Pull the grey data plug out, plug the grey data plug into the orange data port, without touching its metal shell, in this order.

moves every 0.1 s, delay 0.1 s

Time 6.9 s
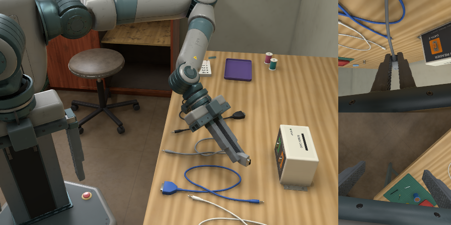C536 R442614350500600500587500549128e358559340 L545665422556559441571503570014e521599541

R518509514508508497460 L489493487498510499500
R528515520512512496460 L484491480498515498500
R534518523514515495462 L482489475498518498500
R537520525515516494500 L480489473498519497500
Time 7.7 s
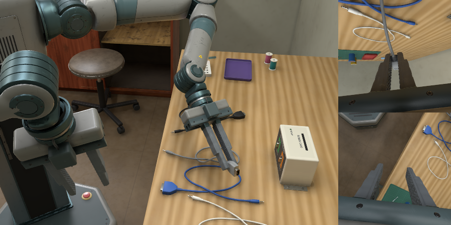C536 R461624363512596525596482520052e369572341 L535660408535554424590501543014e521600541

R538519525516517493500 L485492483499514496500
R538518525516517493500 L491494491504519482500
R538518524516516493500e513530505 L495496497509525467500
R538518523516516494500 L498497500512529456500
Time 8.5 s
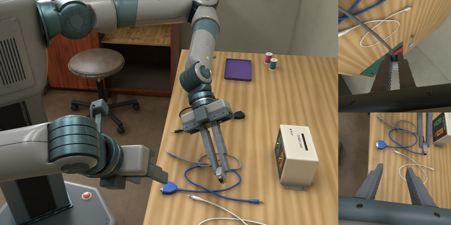C536 R490638380540578549591471471052e378593344 L530658401522552418580442485014e522602539

R538519522516517493500 L498499501513531451500
R537520521516517494500 L499498500513531450500
R537520521516517494500 L499499501513531450500
R536521520516517494500 L499499501513531451500
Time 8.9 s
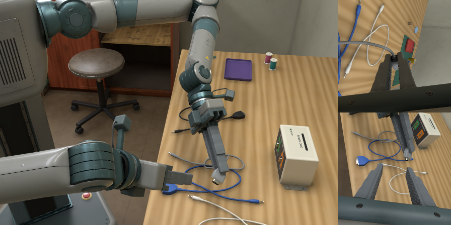C536 R504645387555564553581473448052e381606348 L530658401522552418522415452014e522601539

R535521519515517493500 L498498501513531451500
R528518517513514494500 L498499501513531451500
R520515512509511495500 L498498500512529453500
R511509507506507497500 L499499501508520467500
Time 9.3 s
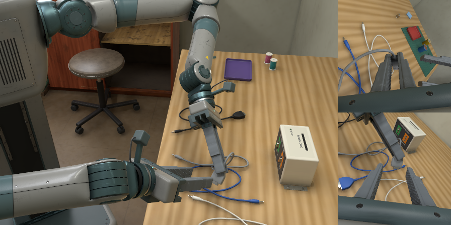C536 R517653394569550551567480429052e384618353 L530658402522552417453432444014e522600539

L499498500504510483500e501497499
hold
hold
L498500501
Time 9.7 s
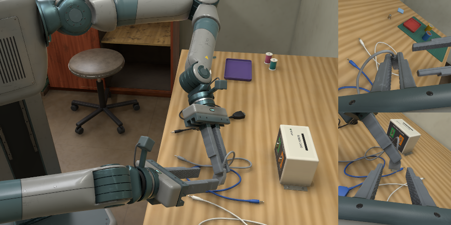C536 R520655396574546550562482424052e385622355 L530657401523551417426453451014e523599539

hold
hold
hold
R497497501
hold
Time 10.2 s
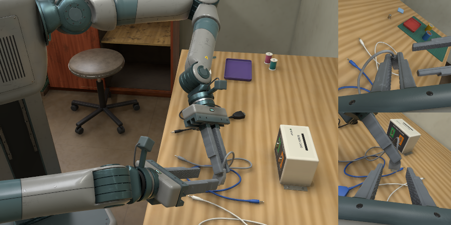C536 R520655396574546550562482424052e385622355 L530658402523551417426453451014e523599538

hold
R498498501
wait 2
R513507509
R526515518
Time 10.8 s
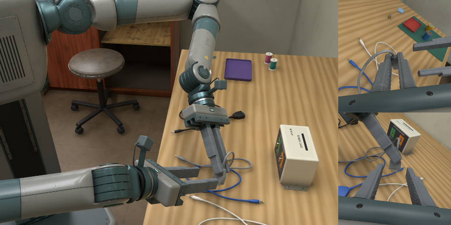C536 R519655396574546549562482424052e384621354 L530658402523551417427453451014e523599538

R530518521
R523514517
R512507509
hold
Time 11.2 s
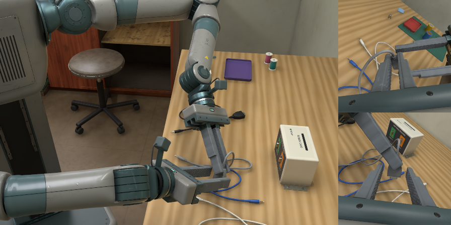C536 R529661402573546550563483424052e393625364 L530658402523551417427453451014e523599538

R499499500500501500500
R498498500500501500460
R499498500500500500460
R499499501500500500463
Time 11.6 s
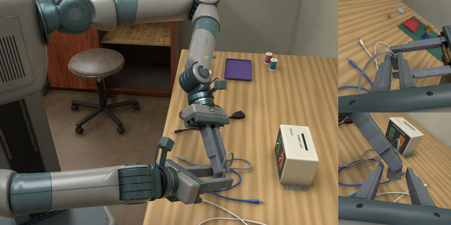C536 R530661402574546549562483423038e394625365 L530658401523551417427453451014e523599538

hold
L498499501501501500500
hold
hold
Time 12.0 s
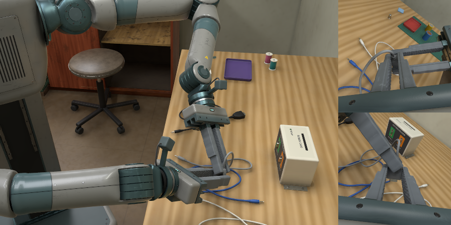C536 R530661403574546549562483423030e395625365 L530658402523552417427453451014e523599538

hold
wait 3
L498499501500500499520
hold
hold
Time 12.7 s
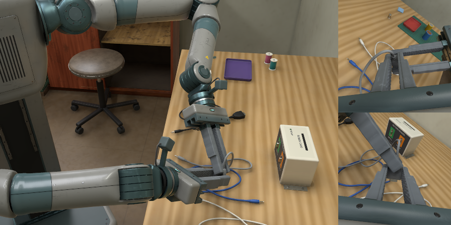C536 R530661403574546549562483423030e395625365 L530658401522552417426454451015e523599538

R498498501
L496493511
L490482529
R498498501493496495500 L482475547501501500500
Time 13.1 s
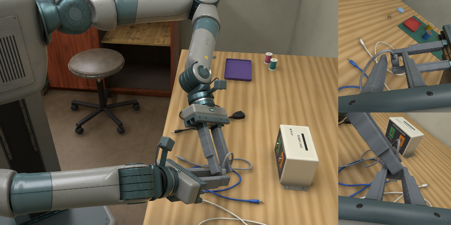C536 R530661402574546549562483423030e395625365 L530657402523552417426454451034e522598539

R498498501480488487500 L475475556
R498498501469481479500 L476482548
R499498500464477476500 L485491529
R499499500463477475500
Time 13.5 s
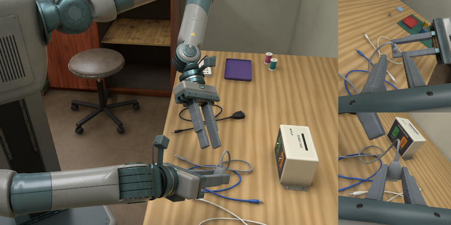C536 R530661403574546549567461437030e394626366 L523649419522552418426454451034e516573549

R499499500462477475500 L499500502501500500500
R499499500462476474500
R498498501462476474500
R498498501469481479500
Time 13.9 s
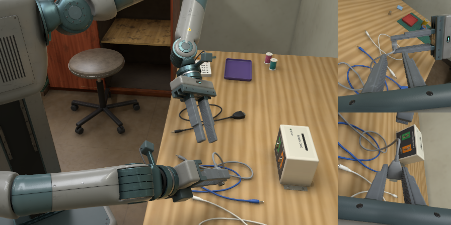C536 R530661402574546549560421484030e394628367 L522649422522553418426454451034e514570550

R498499501481489488500
hold
hold
R499498501
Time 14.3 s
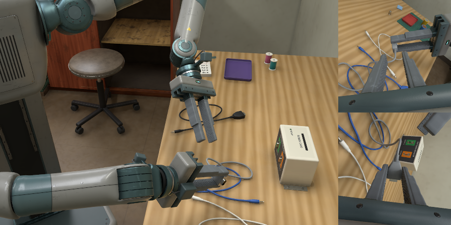C536 R530661402574546549544412517030e394630367 L522649422522553418426455451034e514570550

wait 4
L498499500
hold
hold
L502506488499501500500
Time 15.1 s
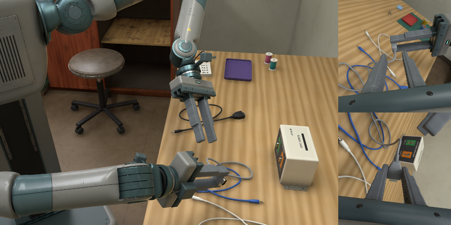C536 R530661403574546549544412517030e394629367 L522649422522553418426455451034e515571550

L506515476
L510524462498501500500
L511527457498501500500
L508523463498501500500
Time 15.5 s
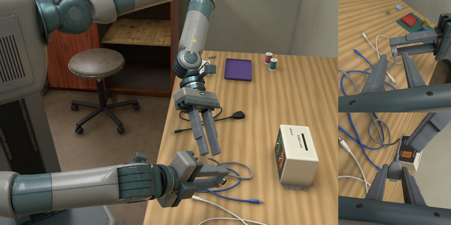C536 R530661402574546549544412517030e394629367 L524655412521552417425454452034e519580545

L505515474499501500500
L502506486
hold
hold
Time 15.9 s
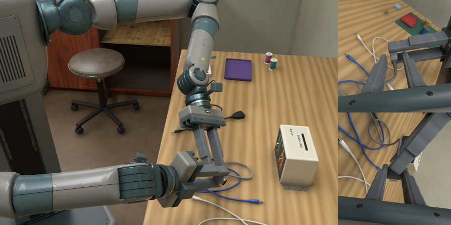C536 R530661403574546549544412517030e394629367 L527661403520551416425453454034e522597540

L499499500500500500466
hold
L498499501
hold
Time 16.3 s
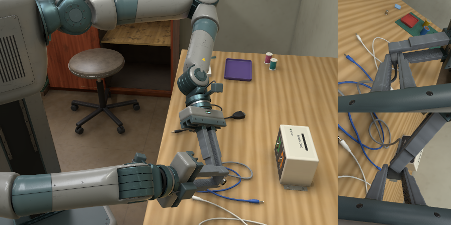C536 R530661402574546549544412517030e394629367 L527661403520551416425453454014e522598539

hold
hold
R499499501500500499522
hold
hold
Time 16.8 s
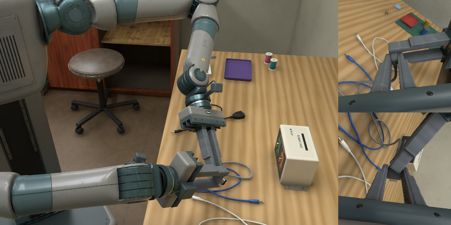C536 R530661403574546549544412517031e394629367 L527661403520551416425453453014e522598539

R498498500
R493495497
R484490491
R474484484 L503501503501497499500
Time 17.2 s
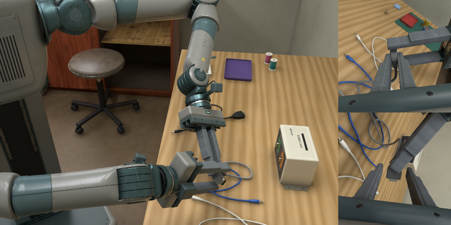C536 R530661402574546549543411517052e394630367 L527661403520551416425453454014e522598539

R467479479 L509504509503493497500
R466478479 L516508515505488495500
R471481483 L521510521507484493500
R479487489 L525512524508481493500
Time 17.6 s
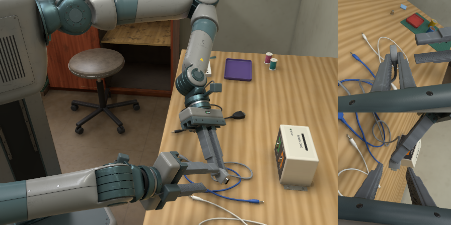C536 R520655396575546548543412517052e384628357 L530662406527553419427457447014e522598539

L526513525508480492500
L528513526508479492500
R498498501500499500500 L527512526509479492500
L527511526509480492500
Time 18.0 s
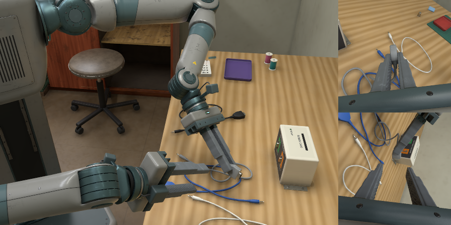C536 R515652393574546549543412517052e380627353 L539667414549556433438468428014e522603538

L526511525509480492500
L527511525509480492500
L527510524509479492500
L528510524509479492500
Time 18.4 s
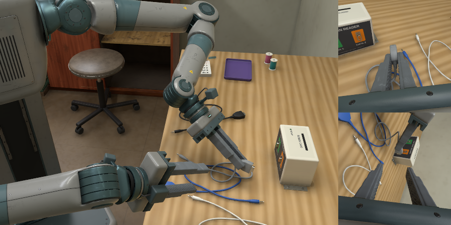C536 R515652393574546549543412517052e380626353 L549671423568557454455482412014e522612534

R499499500 L529509522509479491500
L527507519508481492500
L524504514507484493500
L520501508505488495500
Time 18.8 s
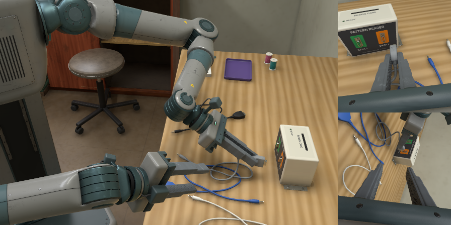C536 R515652393574546549543412517052e380626353 L559675431582554478477495403014e522624527

L517499503
L512499501
L507498500
hold
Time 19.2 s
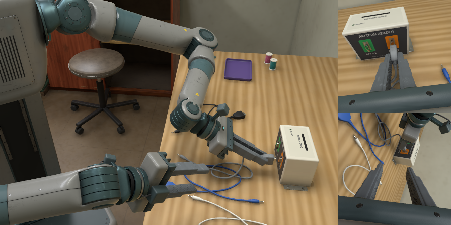C536 R515652393574546549543412517052e380627353 L566676432585551489487500401014e521629523

hold
hold
L500498501501500500500
L502498502502500501500
L504498501
